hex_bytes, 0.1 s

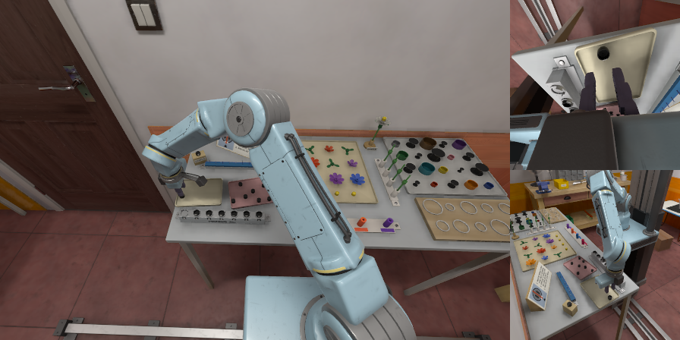R -250 640 428, 0 100 -1, -1 1 100, 23. Base. Camera 697, 0 77 63, 100 0 0

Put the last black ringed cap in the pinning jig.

80881A8517F480B7A0AD4800800800
